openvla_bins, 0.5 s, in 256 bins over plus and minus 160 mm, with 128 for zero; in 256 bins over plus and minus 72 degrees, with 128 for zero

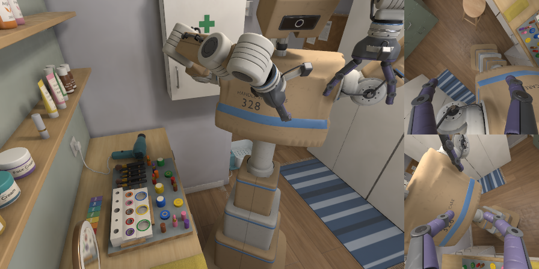R 217 -81 576, 56 22 80, 10 94 -33, 56, tips 0 -42 146, 0 31 147. L 421 -106 594, 0 84 54, -93 -20 32, 126, tips 0 75 146, 0 -74 147. Base. Camera 1620, -1 -84 -54

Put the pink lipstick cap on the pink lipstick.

109 185 155 171 175 165 52 128 140 126 128 116 124 128 128 128 128 128 128 255 128 128 128 128 128 128 128 128 128
